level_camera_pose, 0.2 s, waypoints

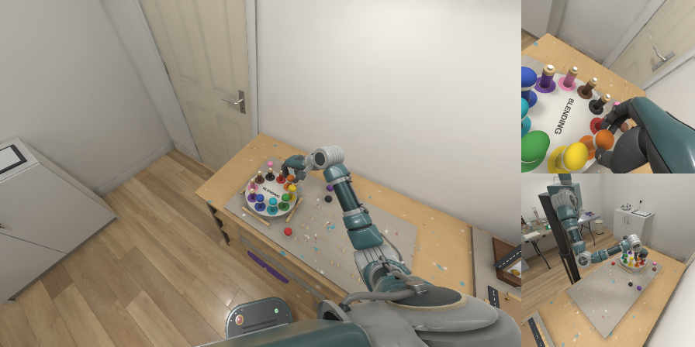R 126 590 452, -2 100 0, -66 -2 75, 27, tips 15 25 124, 24 67 125, 6 68 126, -10 43 56, -22 41 51. Base. Camera 715, 0 78 63, 100 0 0
R532647363498600500434498575027t500500500i500500500m500500500r500500500l500500500 B500500500

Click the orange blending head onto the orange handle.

R531643360498600500431498572034t500495500i500506500m500506500r500499502l501499501
